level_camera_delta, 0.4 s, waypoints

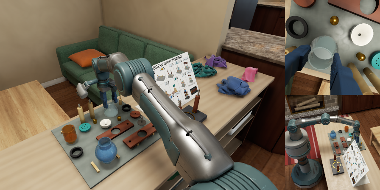R -203 634 833, 0 100 0, -72 0 -69, 49. Base. Camera 713, 0 56 83, 100 0 0

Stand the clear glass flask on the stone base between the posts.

R523453490500500500490 B500500500
